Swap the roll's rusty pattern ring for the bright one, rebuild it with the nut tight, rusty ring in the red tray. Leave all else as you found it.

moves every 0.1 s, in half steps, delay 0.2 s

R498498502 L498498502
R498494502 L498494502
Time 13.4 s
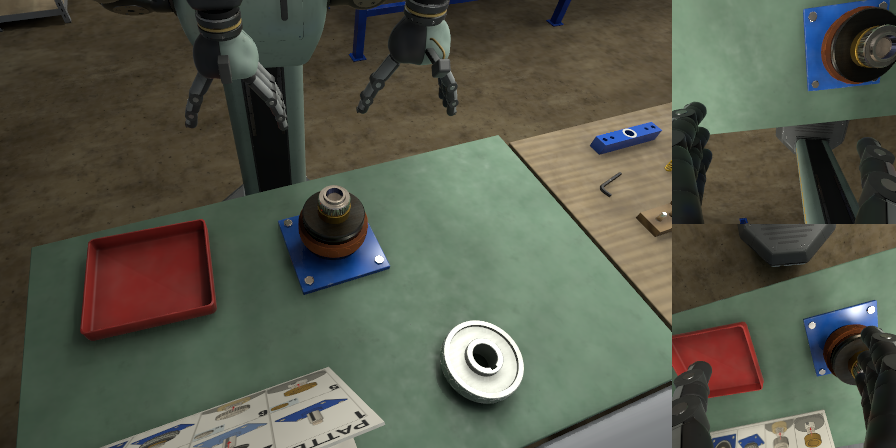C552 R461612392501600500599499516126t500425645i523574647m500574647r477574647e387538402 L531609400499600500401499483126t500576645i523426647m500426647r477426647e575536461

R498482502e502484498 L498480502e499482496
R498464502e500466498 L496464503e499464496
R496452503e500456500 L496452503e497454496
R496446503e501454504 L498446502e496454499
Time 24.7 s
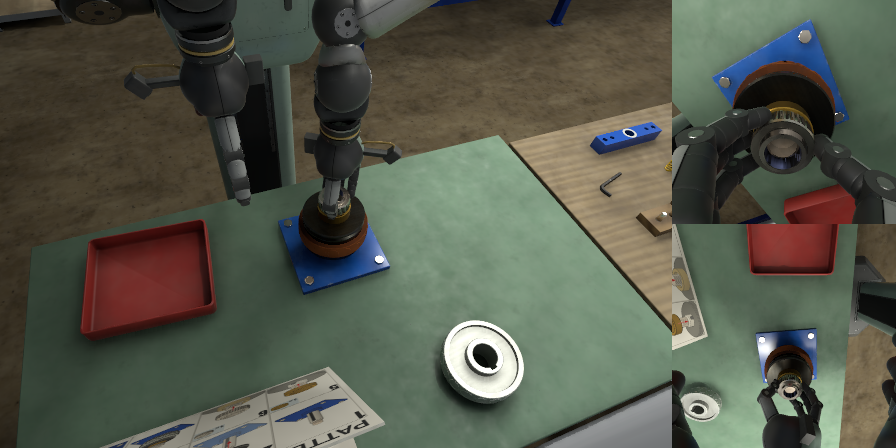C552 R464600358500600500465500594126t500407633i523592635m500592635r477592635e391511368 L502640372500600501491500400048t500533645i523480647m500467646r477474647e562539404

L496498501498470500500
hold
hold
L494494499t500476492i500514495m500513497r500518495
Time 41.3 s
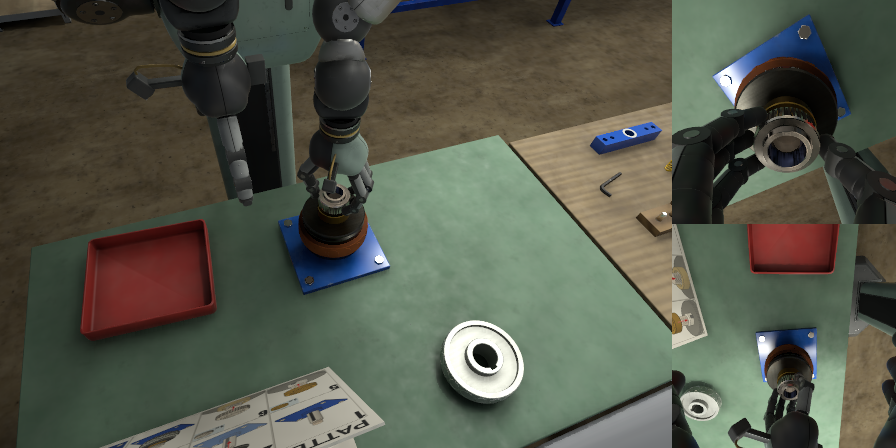C552 R465600359500600500465500594126t500407633i523592635m500592635r477592635e391511368 L502639372500600500401500512051t500536645i523476647m500468646r477478647e551521409

L502498502500386498500t500469489
L505498503500386498500m500516496
L505498503500386498500i500515495e511516496
L505498503500386498500
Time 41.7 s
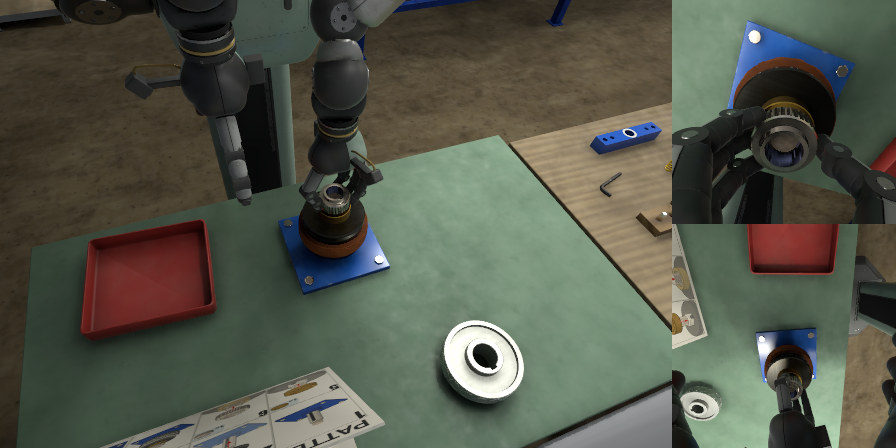C552 R465600359500600500465500594126t500407633i523592635m500592635r477592635e391511368 L501639372499600500426500432049t500533645i523476647m500467646r477478646e555526408

L505498503500386498500
R503498504 L505498503500386498500e511516494
L503498505500388498500
L503498505500388498500
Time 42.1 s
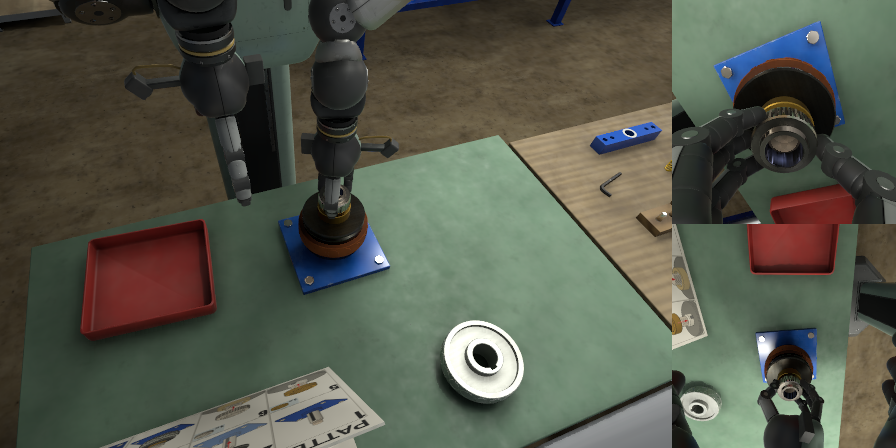C552 R465600358500600500465500594126t500407633i523592635m500592635r477592635e391511368 L501639372500600500504500400049t500533645i523476647m500467646r477478646e557530406

L503498505500386500500e509518496
L503498505500386500500
L501498506500388498500
L501498506500386498500e507516495
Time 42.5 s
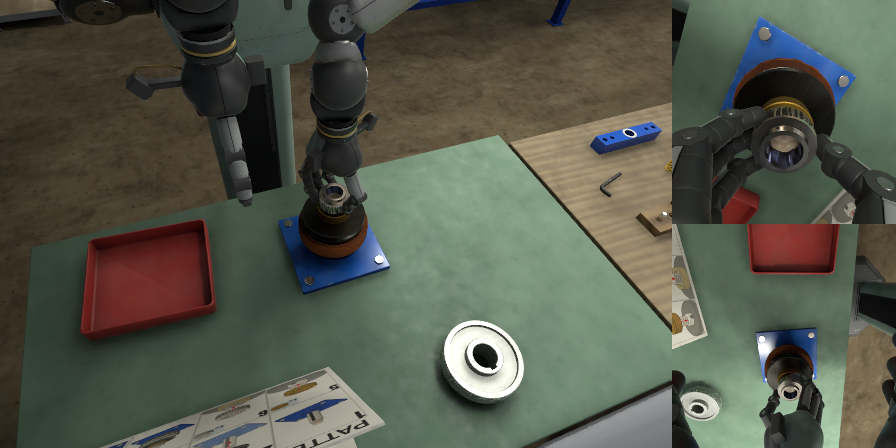C552 R465600358500600500465500594126t500407633i523592635m500592635r477592635e391511368 L501639372500600500578500438049t500533645i523475647m500467646r477478646e559533405

L501498504500386500500
L501496504500388500500
L499496504500388498500e505514495
L498498502500388498500
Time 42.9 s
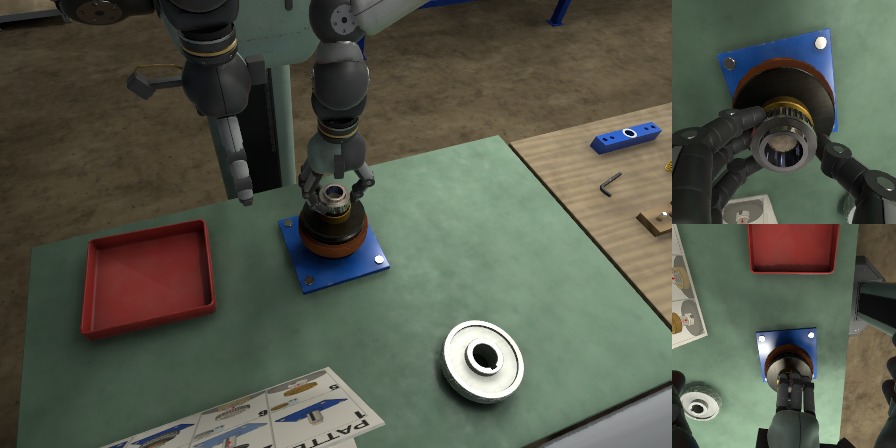C552 R465600359500600500465500594126t500407633i523592635m500592635r477592635e391511368 L502639372500600500598500519049t500533645i523475647m500467646r477478646e561537404

L498496502500390500500
L498496502500404500500e505512497
L498496500500426500500
L498496500500458500500
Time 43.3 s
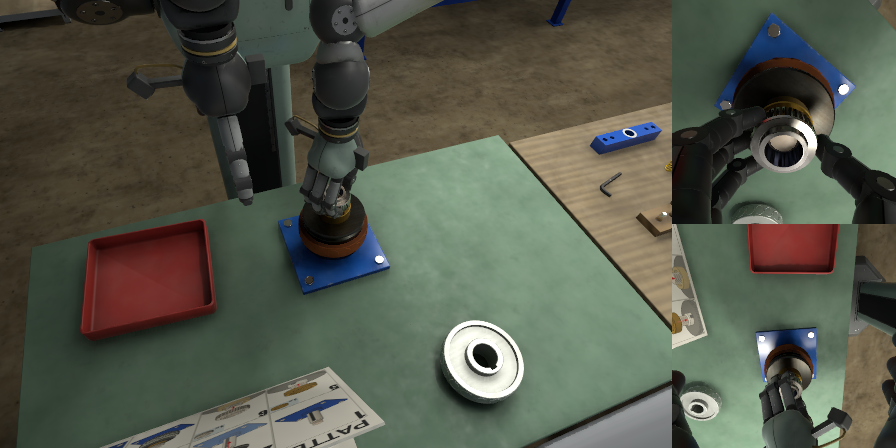C552 R465600359500600500465500594126t500407633i523592635m500592635r477592635e391511368 L502639372500600500551500586049t500533645i523475647m500467646r477478646e563542404

hold
hold
L498498500500506500500t500477494i500512497m500513498r500509498
L498498500500512500500t500492498i500504499m500504499r500503499
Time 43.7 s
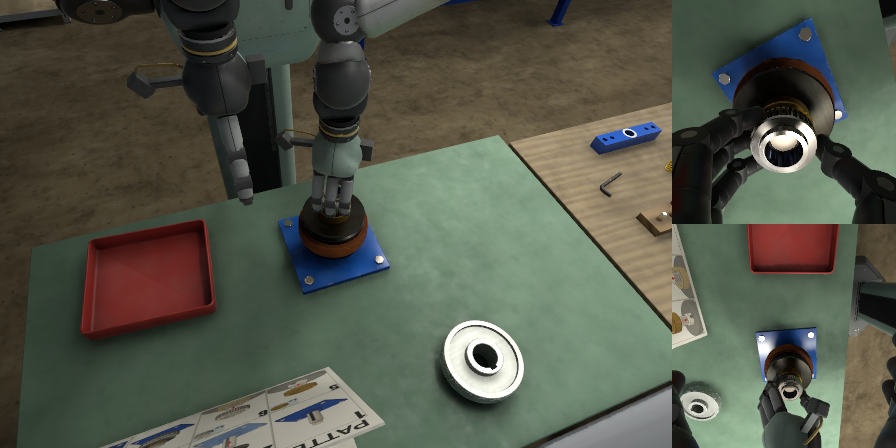C552 R465600359500600500465500594126t500407633i523592635m500592635r477592635e391511368 L502639372500600500517500598049t500533645i523475647m500467646r477478646e564543403

L498496500502514500500t500501500i500499500m500499500r500499500
L498498500502516500500
L498498500500524500500i500499500m500499500r500499500
L498498502500534500500t500500499i500499500m500499500r500499500
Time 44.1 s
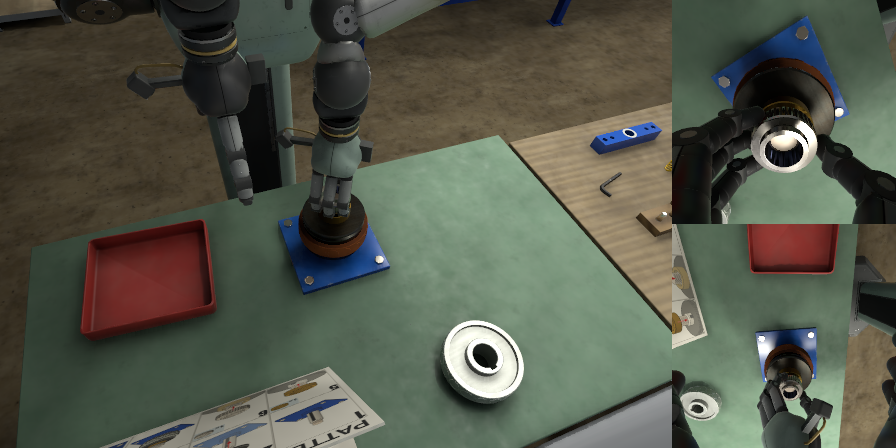C552 R465600359500600500465500594126t500407633i523592635m500592635r477592635e391511368 L502639372500600500524500597051t500534645i523474647m500466646r477478646e564542403

L498498502500556500500t500502500i500497500m500497500r500497500e494488501
L498498502500578500500t500506500i500491500m500493500r500490500
L498498502500594500500t500511500i500486500m500490500r500481500
L500500502500602500500t500513500i500485500m500489500r500480500e493484504
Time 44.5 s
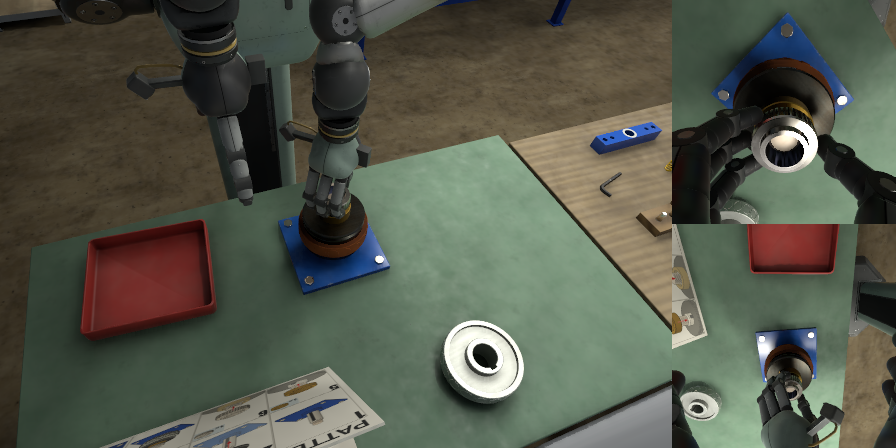C552 R465600359500600500465500594126t500407633i523592635m500592635r477592635e391511368 L502639372500600500557500582055t500537645i523472647m500464646r477475646e563540403

L500500502500608500500t500508500m500493500r500487500
L501498504500610500500t500502500m500497500
L501498504500608500500m500501500r500499500e493482505
L500498502500608500500t500498500
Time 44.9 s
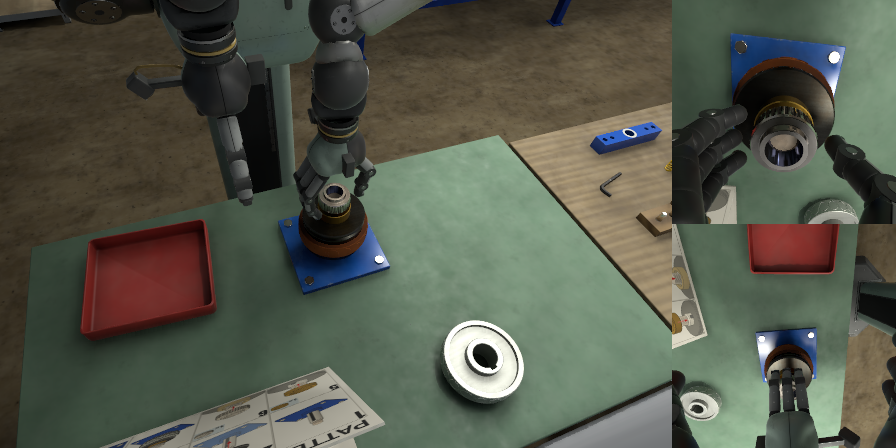C552 R465600359500600500465500594126t500407633i523592635m500592635r477592635e391511368 L502639372500600500596500528075t500547645i523458647m500454646r477457647e561538404

L500498502500610500500m500502500
L498498502500610500500e491482504
L500500502500608500500
L500498502500608500500e489482504
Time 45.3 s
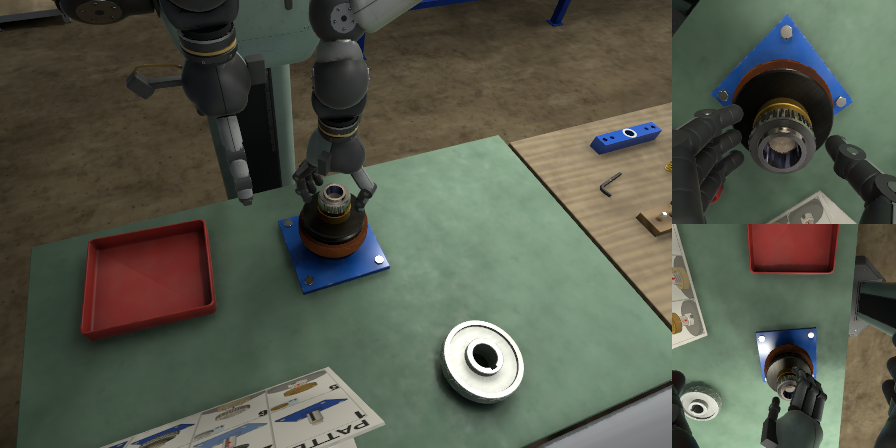C552 R465600359500600500465500594126t500407633i523592635m500592635r477592635e391511368 L502639372500600500585500448074t500546645i523456647m500455646r477456647e560534405

L500498502502608500500
L498498502502608500500
L500500502500608502500e489484506
L500500502500608502500
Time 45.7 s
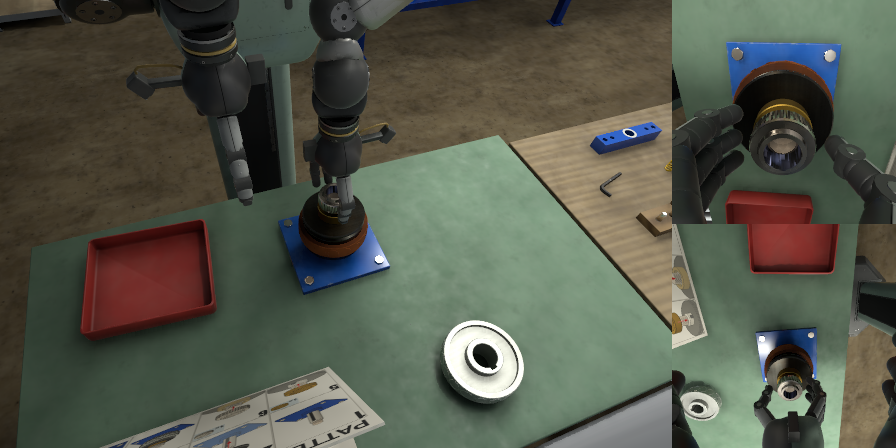C552 R465600359500600500465500594126t500407633i523592635m500592635r477592635e391511368 L502639372500600500520500402073t500546645i523456647m500455646r477456647e557530406

L500498502500608502500
L498498502500608502500e487482505
L500498502500608500500
L498498502500608500500
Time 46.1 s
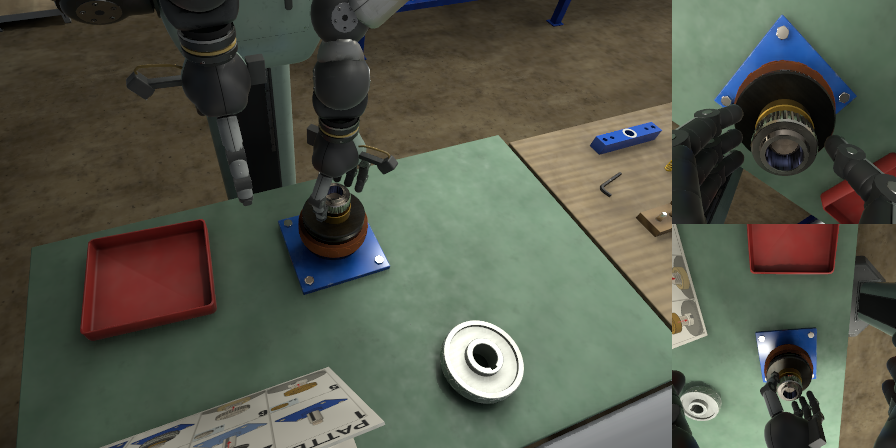C552 R465600359500600500465500594126t500407633i523592635m500592635r477592635e391511368 L502639372500600500441500419073t500546645i523456647m500455646r477456647e555527407

L498498502500608502500
L500498502500610502500e485482507
L501500504500610502500
L501498504500608500500
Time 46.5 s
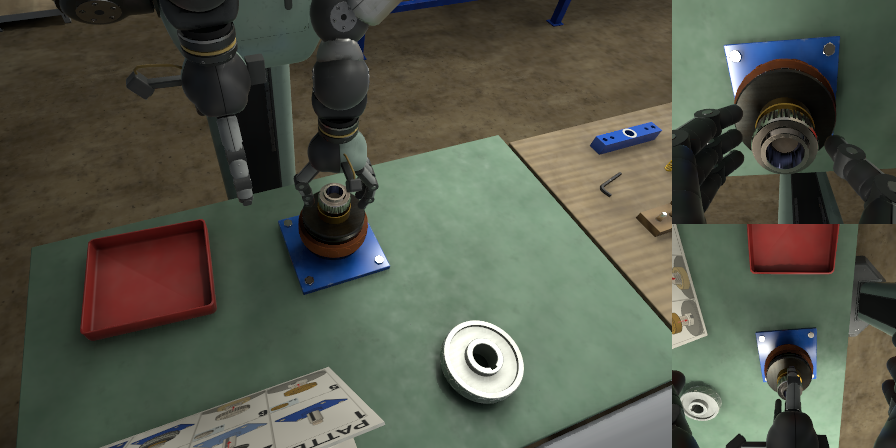C552 R465600359500600500465500594126t500407633i523592635m500592635r477592635e391511368 L502639372500600500401500489073t500546645i523456647m500455646r477456647e552523408

L500498502500602500500e480482504
L500498502500596502500
L500500502500578502500
L500500502500556500500
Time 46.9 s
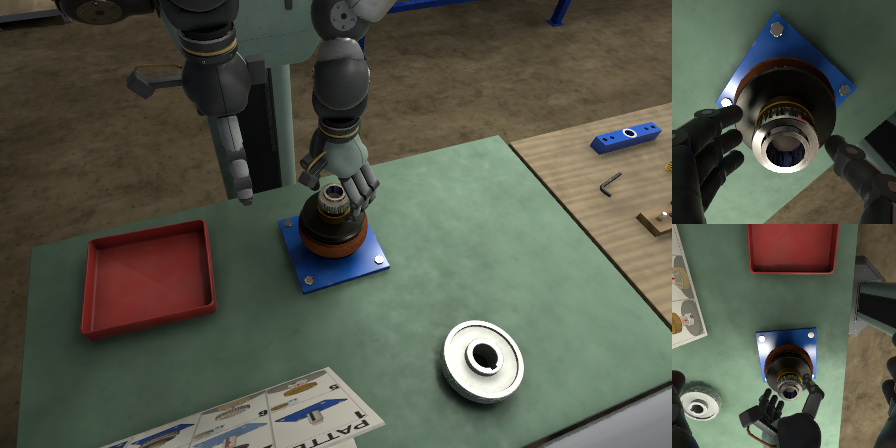C552 R465600359500600500465500594126t500407633i523592635m500592635r477592635e391511368 L502639372500600500424500565073t500546645i523456647m500455646r477456647e548518410

L500498502500528500500
L498498502500508500500
hold
hold
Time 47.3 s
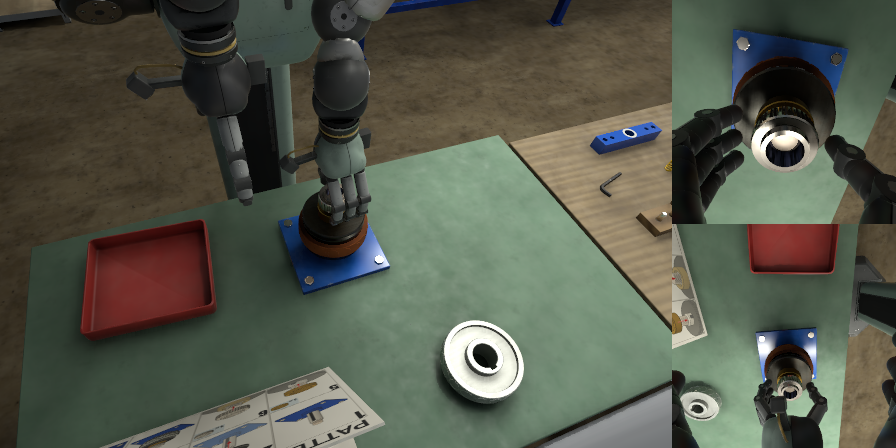C552 R465600359500600500465500594126t500407633i523592635m500592635r477592635e391511368 L502639372500600501458499591073t500546645i523456647m500455646r477456647e546517410

L500498502498494500500t500498500i500502500m500502500r500502500
L500498502498490500500t500495500i500505500m500505500r500505500
L500498502500488500500t500492500i500508500m500509500r500509500
L500500502500486500500t500489500i500511500m500511500r500511500
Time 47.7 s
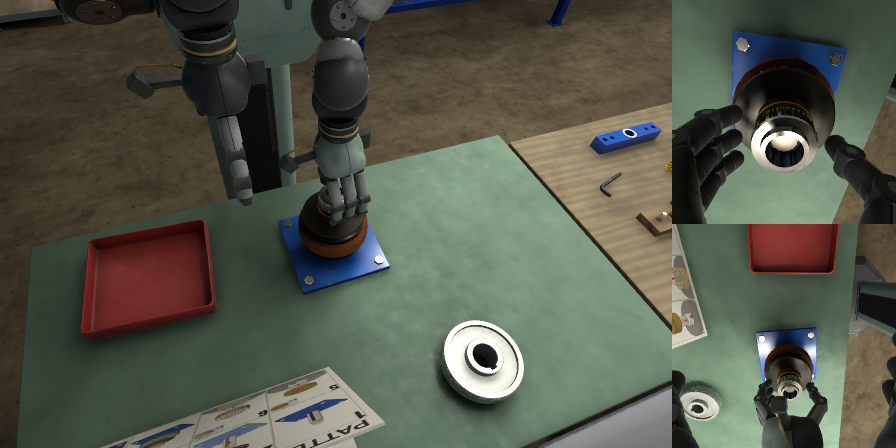C552 R465600359500600500465500594126t500407633i523592635m500592635r477592635e391511368 L502639372500600500457500590073t500546645i523456647m500456646r477456647e546517410

L500500502500474500500t500488500i500512500m500512500r500512500e502502498
L500498502500454500500t500488500i500512500m500512500r500512500
L500498502500428500500t500495500i500512500m500512500r500512500
L500498502500404500500t500501500i500512500m500499500r500512500
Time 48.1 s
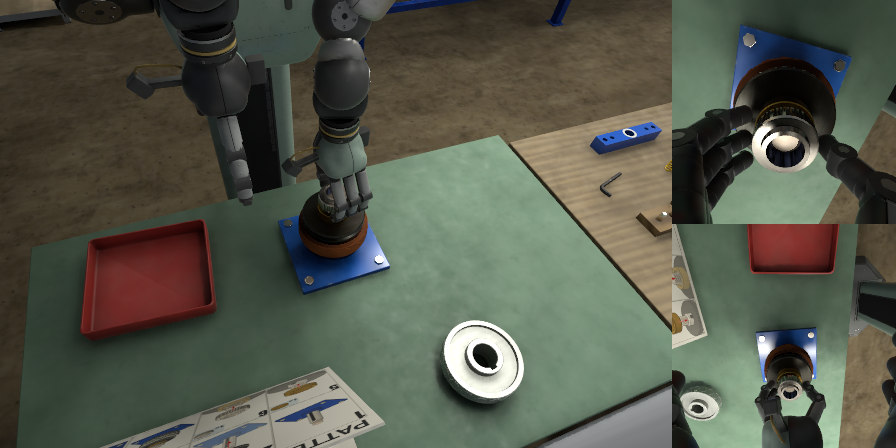C552 R465600359500600500465500594126t500407633i523592635m500592635r477592635e391511368 L502639372500600500445500584053t500537645i523466647m500466646r477467647e546517410

L500498502500392498500i500512500r500512500e517518495
L500498502500388498500t500493499i500502499m500504499r500501500
L498498502500386498500t500479495i500505497m500511498r500503498e515518493
L496500503498388500500t500468490i500509495m500516496r500508495
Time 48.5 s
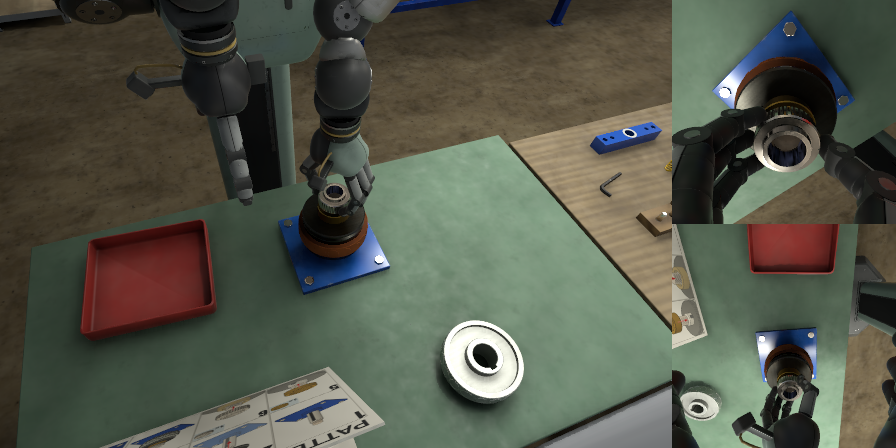C552 R465600359500600500465500594126t500407633i523592635m500592635r477592635e391511368 L502639372500600500405500532053t500538646i523477648m500467647r477479647e550520410

L500498502498388498500t500467489i500513495m500517496r500511495
L502498502500386498500i500514496m500518496r500512496e513516493
L502498502500386500500
L502496502500386500500
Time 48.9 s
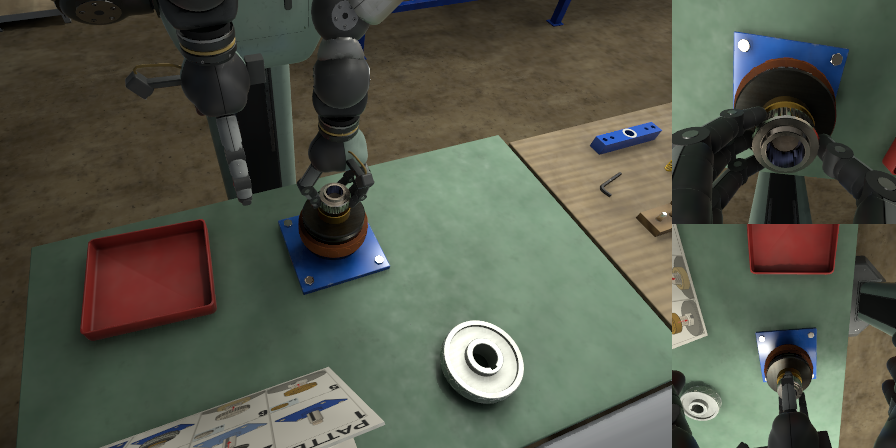C552 R465600359500600500465500594126t500407633i523592635m500592635r477592635e391511368 L501639373500600500414500449049t500535645i523477646m500468647r477479646e554525408

L502496502500386498500e509516494
L503498504500388498500
L503498504498386498500e511516496
L505496503500386498500
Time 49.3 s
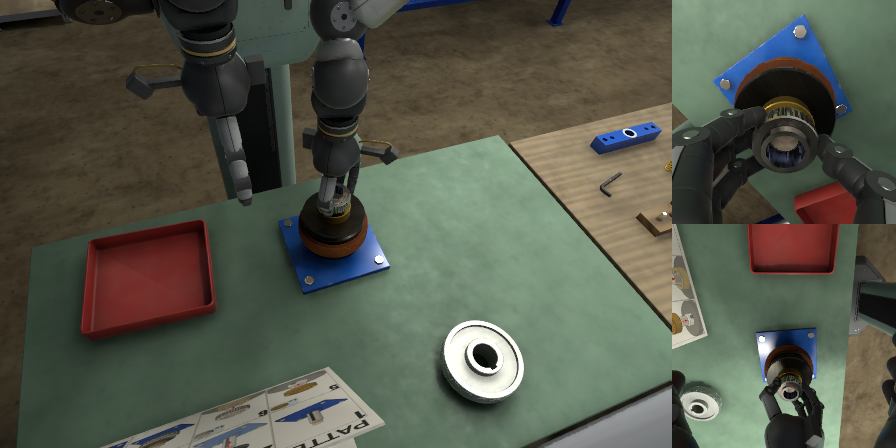C552 R465600358500600500465500594126t500407633i523592635m500592635r477592635e391511368 L501639372500600500483500401049t500534645i523476647m500468647r477479646e556528407

L503496504500386500500
L503498504500388498500e509516494
L503496504500388498500
L503496504500386498500e507514496
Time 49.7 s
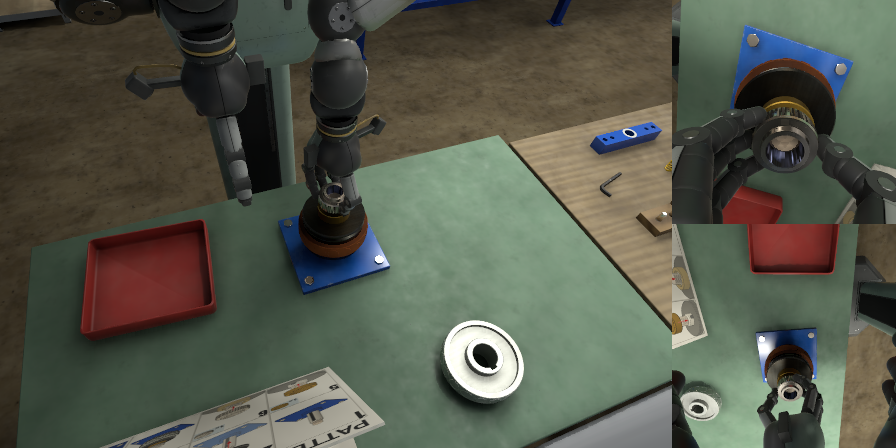C552 R465600358500600500465500594126t500407633i523592635m500592635r477592635e391511368 L501639372500600500564500423049t500534645i523476647m500468647r477479646e559533406

L503496504500386498500
L501496504500388498500t500470490i500515495m500519495
L501494504500388498500e507512496
L501492504500388498500
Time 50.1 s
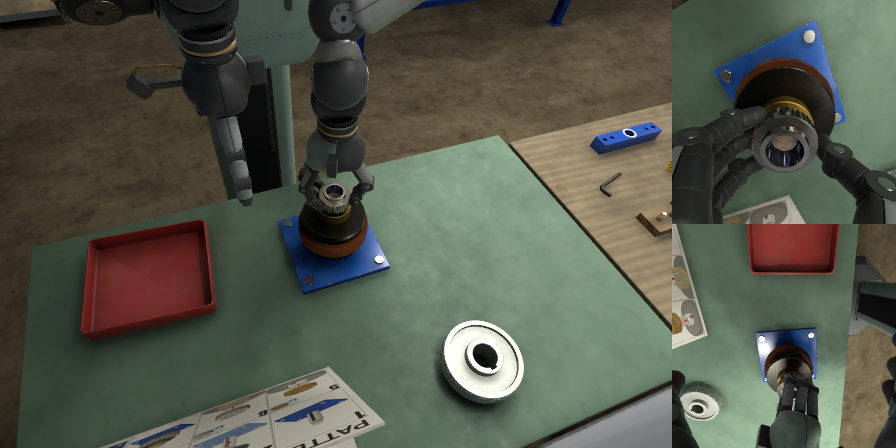C552 R465600358500600500465500594126t500407633i523592635m500592635r477592635e391511368 L501639372500600500600500498049t500534645i523476647m500468647r477479646e561536405

L501490504500388498500
L500488502500390498500e506508499
L500488502500406498500e502502500
L498492502500426500500e502506498
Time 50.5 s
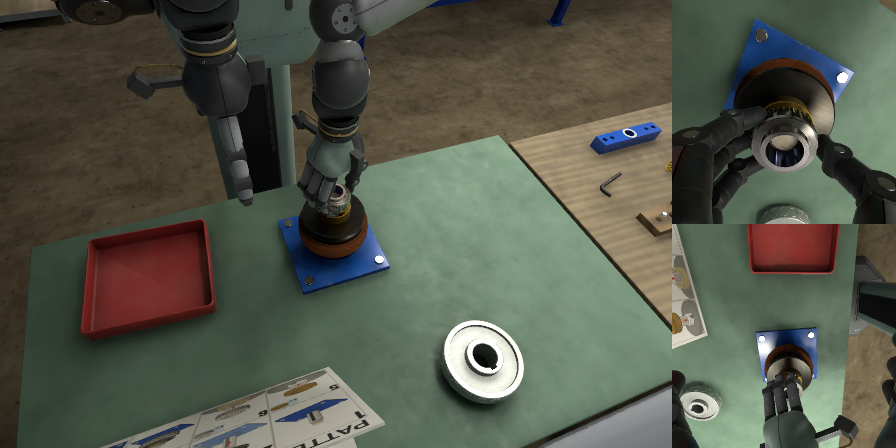C552 R465600358500600500465500594126t500407633i523592635m500592635r477592635e391511368 L502639372500600500567500575049t500534645i523476647m500468647r477479646e563540404

L498496502500458500500
hold
L500494502
hold
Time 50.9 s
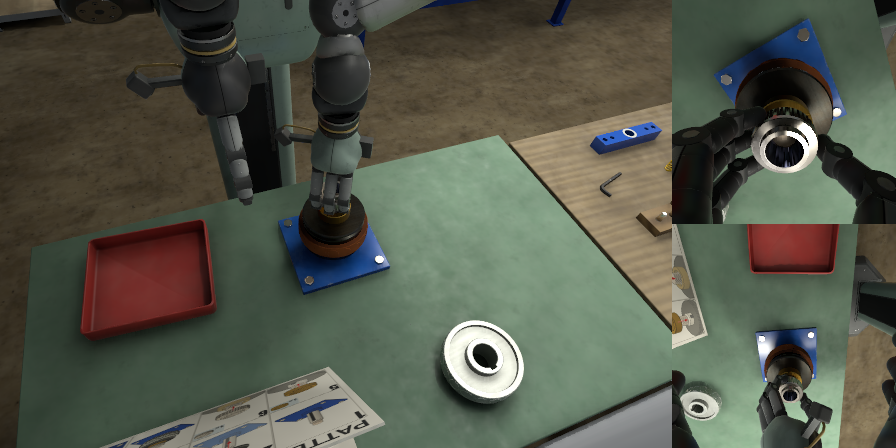C552 R465600359500600500465500594126t500407633i523592635m500592635r477592635e391511368 L502637372500600500518500598049t500534645i523476647m500468647r477479646e563541404

L498494502
R505504505 L498484502e495480507
R509510506 L503472504500502500500e491462516
R514514509 L510472508500508500500e500468520
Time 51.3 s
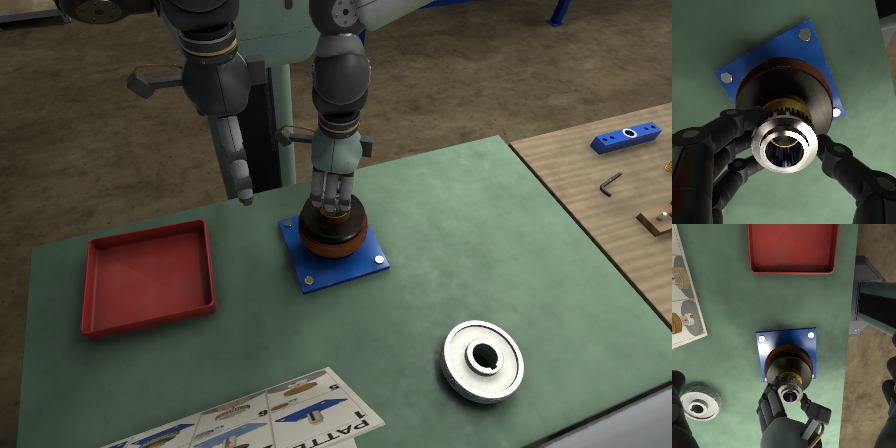C552 R465600359500600500465500594126t500407633i523592635m500592635r477592635e391511368 L502637372500600500518500598049t500534645i523476647m500468647r477479646e563541404

R518518511 L517480513500514500500e513484522
R523524512 L531490520500524500500e525494526
R527528513 L544498526500536500500e533498532
R531532514 L556506534500554500500e543502540
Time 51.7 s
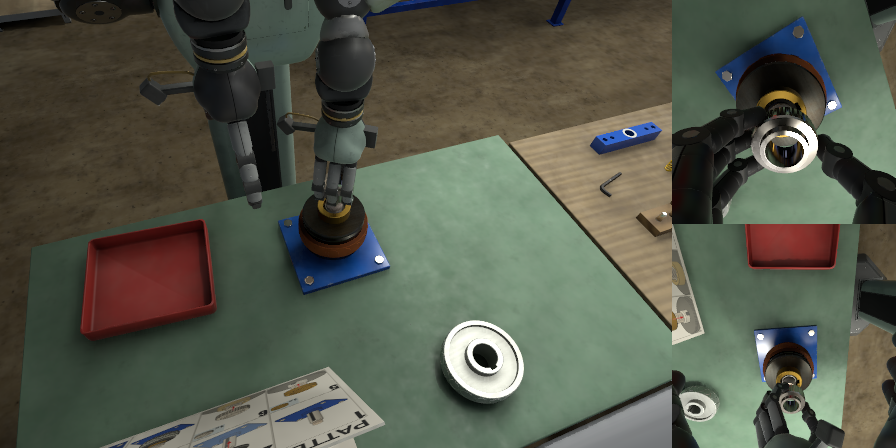C552 R468603360500600500465500594126t500407633i523592635m500592635r477592635e395512366 L504632373500600500523500597049t500534645i523476647m500468647r477479646e564534408

R534536516 L565514538500568500500e551508549
R534538518 L571524541500580500500e553514553
R534538518 L570532543502590500500e551520551
R536538515 L563536539502594500500e546524546
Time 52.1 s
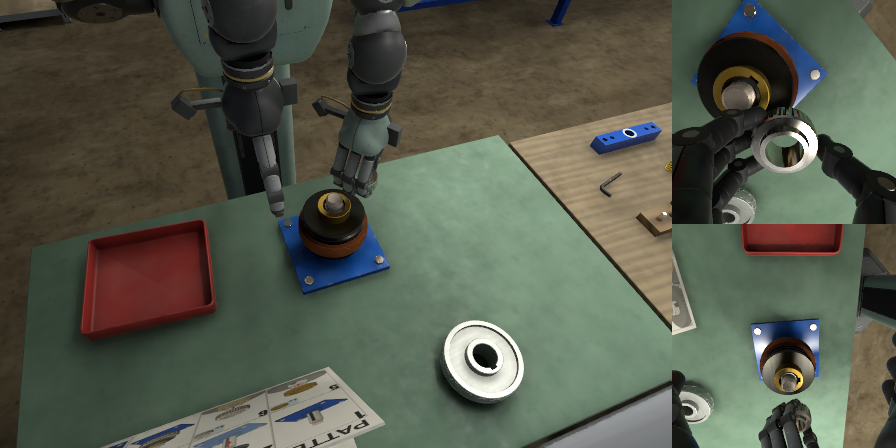C552 R475611362499600500465500594126t500407633i523592635m500592635r477592635e403514363 L516634380500600500559500581049t500534645i523476647m500468647r477479646e573535417

R534540516 L556538534500596500500e543536540
R534540516 L545542530500596500500e537538531
R534538516500498498500 L538544525500596500500e527532525
R534538516 L528546519500598500500e519528515
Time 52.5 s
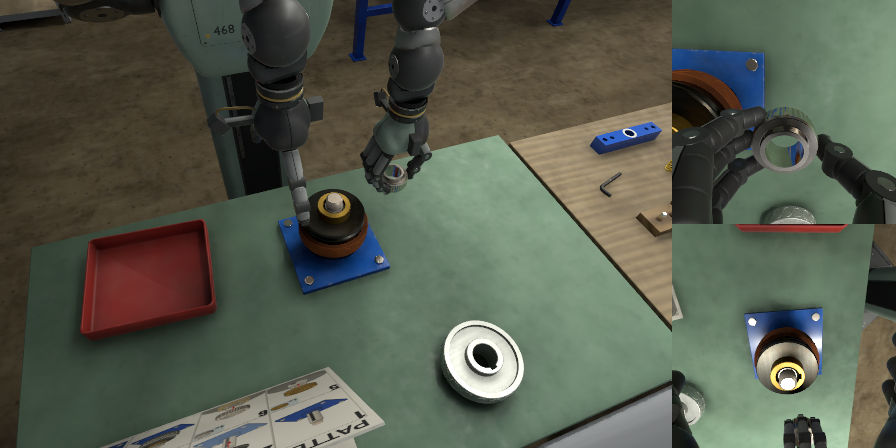C552 R483620366499600500465500594126t500407633i523592635m500592635r477592635e414518360 L530642388500600500597500524049t500534645i523476647m500468647r477479646e584541428

R534538516 L519548515500598500500e513528504
R532538516 L510550508500596500500e509536492
R531538514 L503554504498592500500e510552490
R527534515 L496554499498580500500e505556483
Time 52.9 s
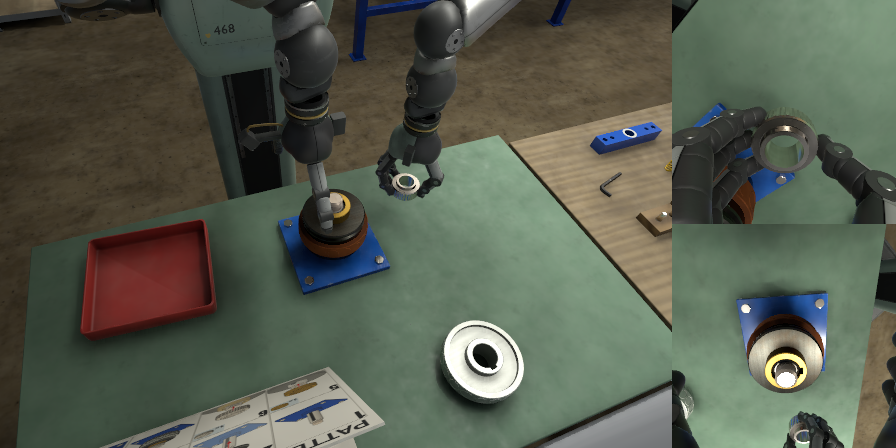C552 R492629369499600500464500593126t500407633i523592635m500592635r477592635e425523359 L538654392500600500588500452049t500534645i523476647m500468647r477479646e589548432

R525528513 L489550496500564500500e499544476
R520524510 L487540496500540498500e492530471
R516520509 L489532498500518498500e496522480
R512516510 L494526499498508500500
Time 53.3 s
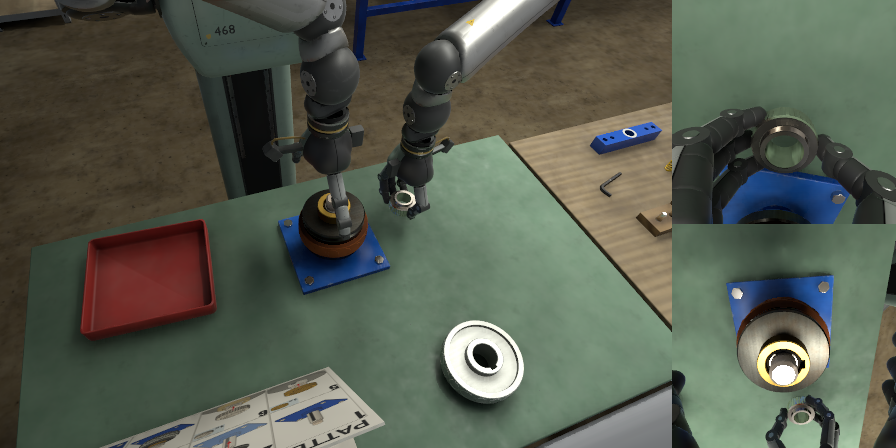C552 R499637372499600500464500593126t500407633i523592635m500592635r477592635e434528359 L538667392500600500545501411049t500534645i523476647m500468647r477479646e590559428

R509512506 L498520500
R505506503 L498510502
hold
hold
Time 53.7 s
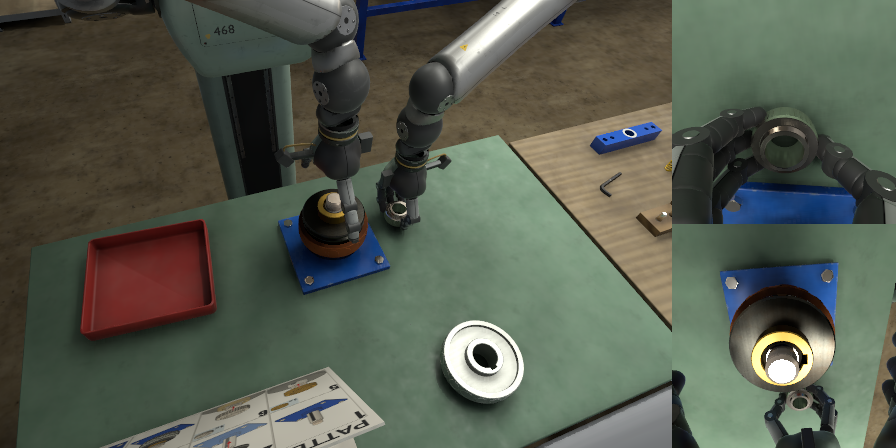C552 R502641373500600500464500593126t500407633i523592635m500592635r477592635e438531359 L537674392500600500536500407049t500534645i523476647m500468647r477479646e590563425

hold
R498498502
R498498502 L496496501
R496498501
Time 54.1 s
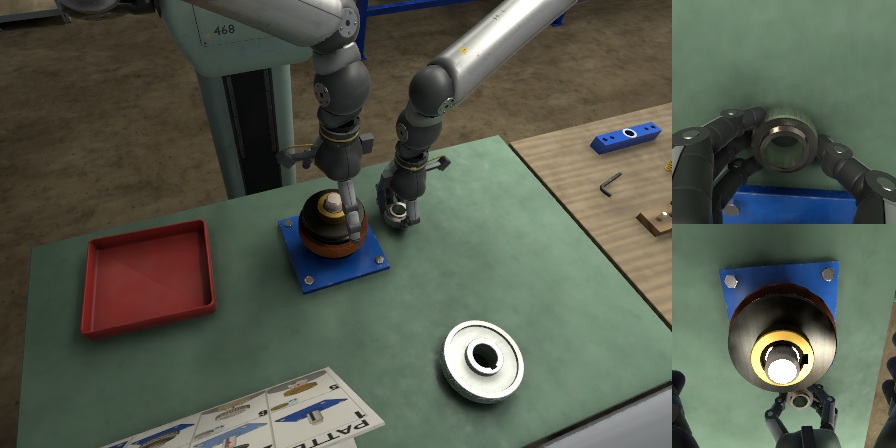C552 R502641373500600500464500593126t500407633i523592635m500592635r477592635e439531359 L537674392500600500536500407049t500534645i523476647m500468647r477479646e590564425

L496496501
hold
hold
hold
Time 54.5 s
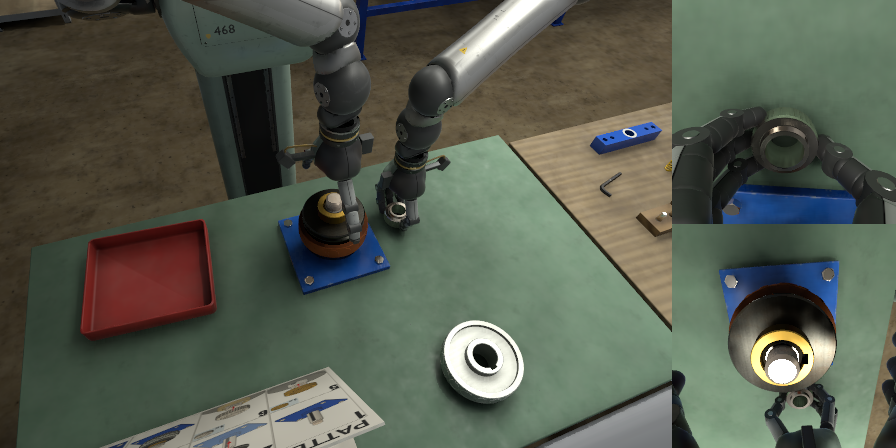C552 R502641373500600500464500593126t500407633i523592635m500592635r477592635e438531359 L537674392500600500536500407049t500534645i523476647m500468647r477479646e590564425

R498516500t500501502i500497503m500497503r500497503 Lt500485497i500508498m500510498r500506499
R498534500t500505504i500493505m500493505r500493505 L498494500t500501500i500501500m500501500r500501500
R498540500t500509506i500490507m500490507r500490507 L498492500i500499500m500499500r500499500
R498536498t500512508i500488508m500488508r500488508 L498488500
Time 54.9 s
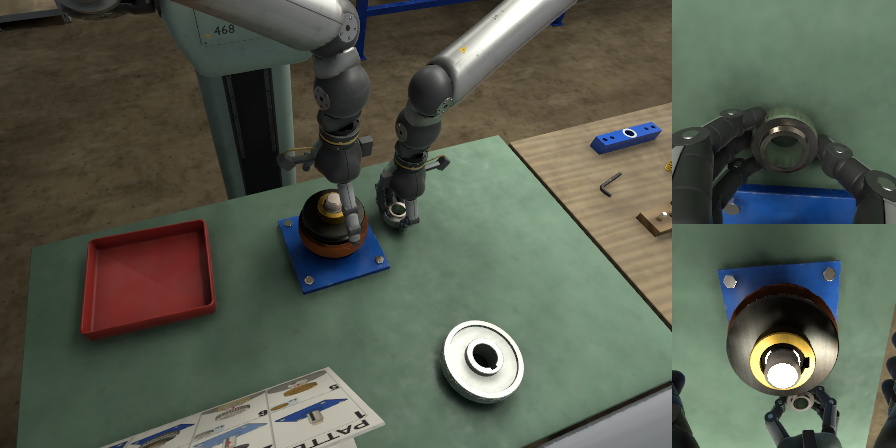C552 R502644373500600500464500593126t500407633i523591636m500591636r477591636e439532358 L536674392500600500536500407049t500534645i523476647m500467647r477479646e590563425

R498522500t500512508i500488508m500488508r500488508 L498478500t500499500i500499500m500499500r500499500
Rt500510507i500488506m500488506r500488506 L498468500t500500499i500499500m500499500r500499500
Rt500510505i500488503m500488503r500488503 L500464498500502500500t500504500i500495500m500495500r500495500
Rt500511503i500488501m500488501r500488501 L502468489500506500500t500508500i500488500m500492500r500487500
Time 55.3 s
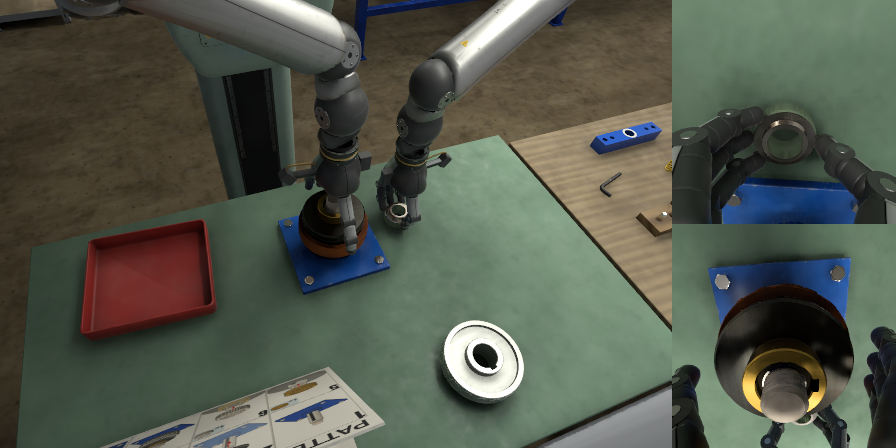C552 R503651373500600500464500593126t500418641i523578645m500578645r477578645e442537357 L537671391500600499536500407053t500536645i523474647m500466647r477477647e590562426

Rt500511501i500489500m500489500r500489500 L507478474502516500500t500511500i500484499m500490500r500482500
Rt500507500i500490500m500490500r500490500 L514486456500526498500t500512500i500484499m500489500r500481500
Rt500504500i500489500m500489500r500489500 L521490439500536500500t500513500i500486500m500489500r500484500
Rt500505500i500489500m500501500r500489500 L526490426500544500500t500513500i500487500m500488500r500486500
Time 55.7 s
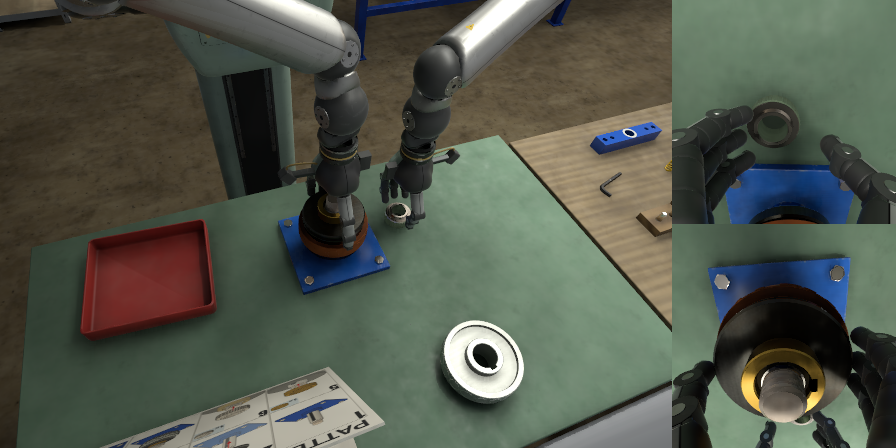C552 R502650373500600500464500593116t500430645i523563647m500564647r477563647e442537357 L538665387500600500528500404068t500543645i523462647m500458647r477464647e590558427

Rt500508500i500494500r500489500 L530490415500548500500t500513500i500488500m500488500r500487500
Rt500505501i500499500m500496501r500499500 L531490410500552500500t500513500i500488500m500488500r500487500
Rt500517504i500492501m500488502r500493501 L531492408500554500500t500511500i500488499m500488499r500488499e467488456
Rt500529504i500484502m500481502r500486502 L531492408498554498500t500511500i500488499m500488499r500488499e462490452
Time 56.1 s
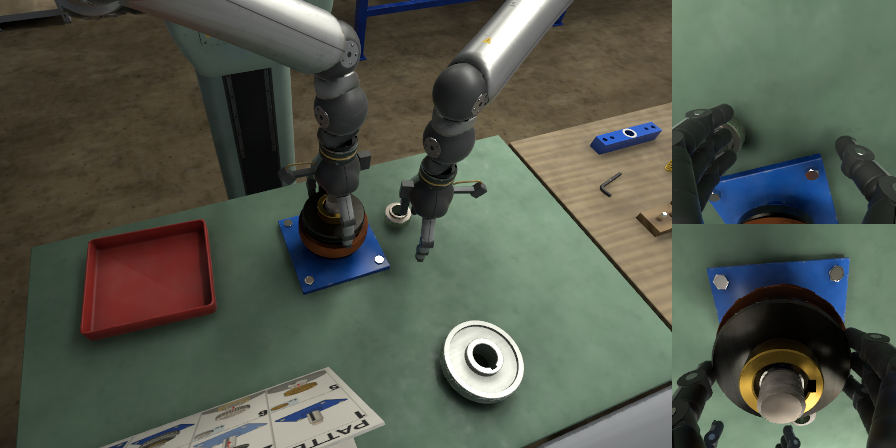C552 R502651373500600500464500593114t500433645i523558646m500564646r477557646e442537357 L545663370499600500494500400096t500557645i523447647m500444647r477447647e586557422

Rt500532504i500482502m500481502r500482502 L532492406498554498500t500513500i500489500m500488500r500489500e458492451
Rt500533502i500479501m500478501r500479501 L534492406498554500500t500513499i500492501m500489499r500488500e457506449
Rt500533501m500478501 L532492406498554500500t500513497i500490499m500489497r500489499e455516448
Ri500479500r500480500 L533494408498554498500t500511494i500488496m500489494r500489496e446518443
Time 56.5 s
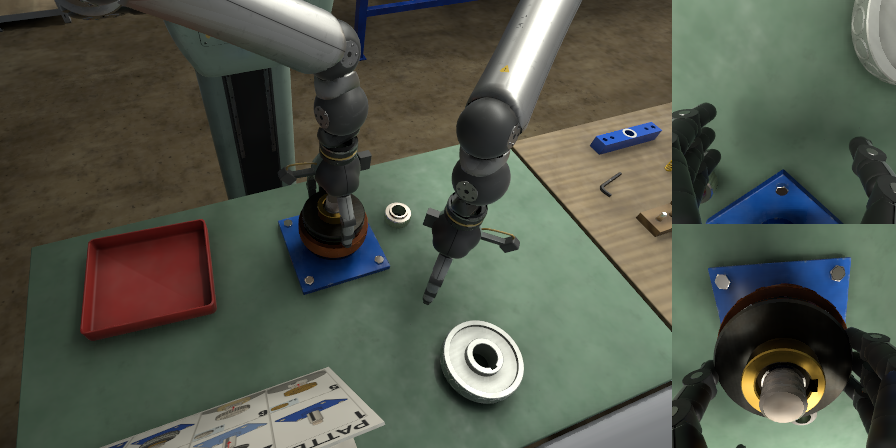C552 R502650373500600500464500593110t500435646i523558647m500562647r477557647e442537357 L552662349500600500455500411125t500571645i523432646m500429647r477432647e578554412

L533494408498554498500t500513492i500487494m500488493r500489494e437528439
L531494410500554500500t500514490i500487492m500488491r500488492e426540435
L527496421500546500500t500515489i500487491m500488491r500488491e418544437
L525496432498538498500t500514488i500487491m500487491r500487491
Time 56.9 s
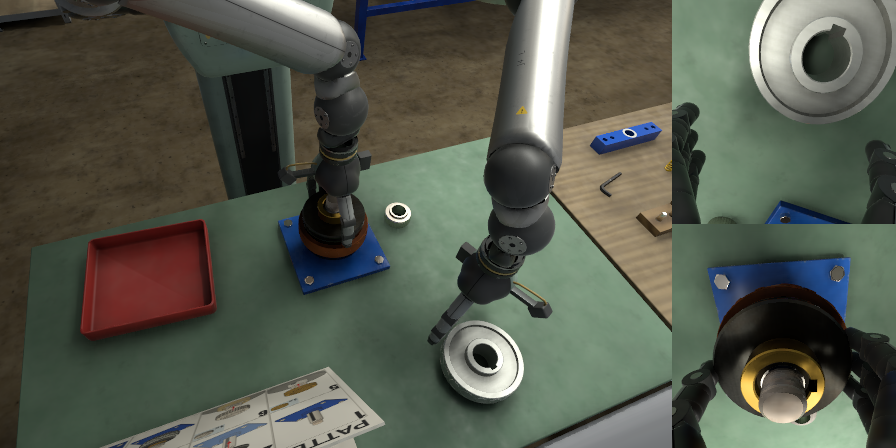C552 R502650373500600500464500593109t500435645i523557647m500562646r477556647e442537357 L560661328499600500423500437126t500584640i523420643m500416641r477419643e567558400

L520496449498530498500t500513489i500486491m500486491r500487492
L513494463498522498500m500490494r500489494
L504496481498512498500t500505495m500495497
Lt500501499m500499500
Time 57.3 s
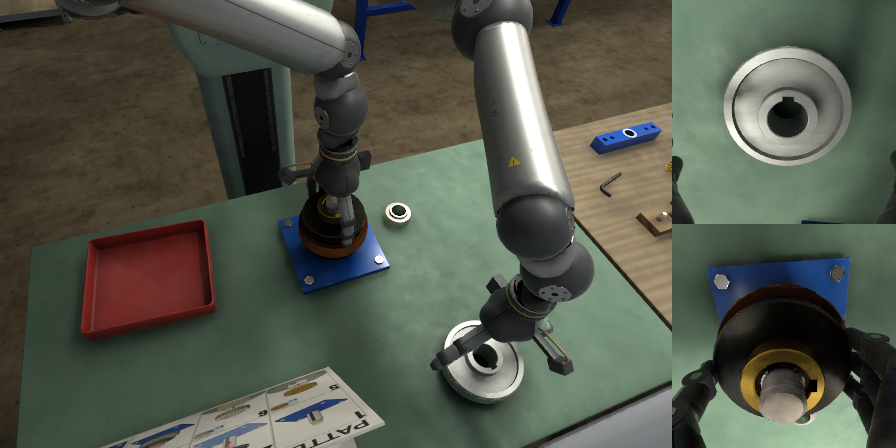C552 R502650373500600500464500593109t500435645i523557647m500562646r477556647e442537357 L565660315499600501408499460126t500599628i523404633m500401631r477404633e549567388

Lt500499501m500502501
hold
Li500499499
hold
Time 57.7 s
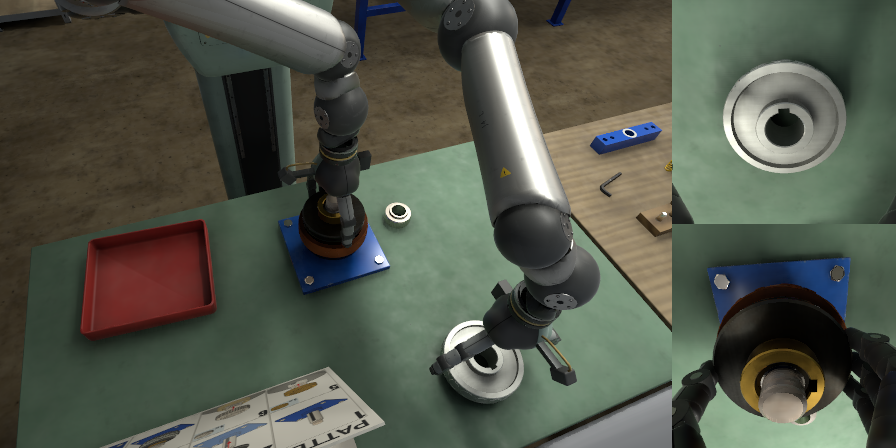C552 R502650373500600500464500593109t500435645i523557647m500562646r477556647e442537357 L566660313499600500407499463126t500601626i523401631m500399630r477400630e545569386

hold
L497496507
hold
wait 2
R498494498 L495518503t500496503i500504502m500504502r500502501
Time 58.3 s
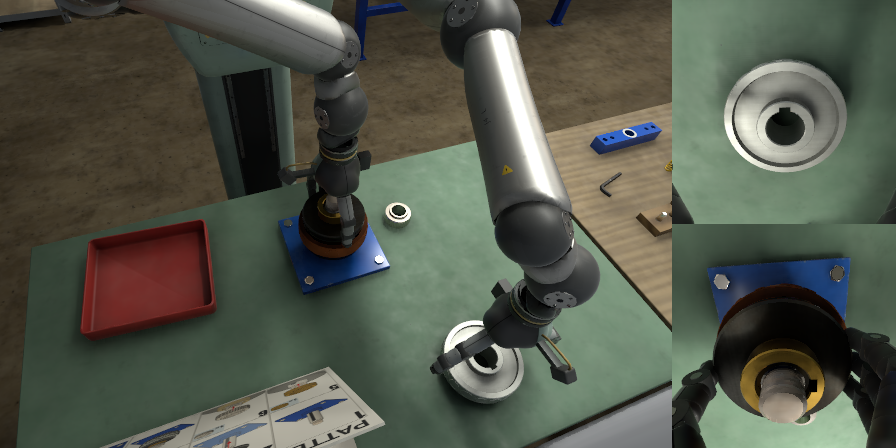C552 R502650373500600500464500593109t500435645i523557647m500562646r477556647e442537357 L566659313500600500407500463126t500600627i523402631m500401631r477400630e546569386

R498488498 L494538501t500493506i500508504m500508504r500506503
R498482498 L494546501t500490509i500511507m500511507r500510506
R498476500 L496538501t500489509i500511508m500511508r500511507
R498468500 L495522503t500488509i500512508m500511508r500512508
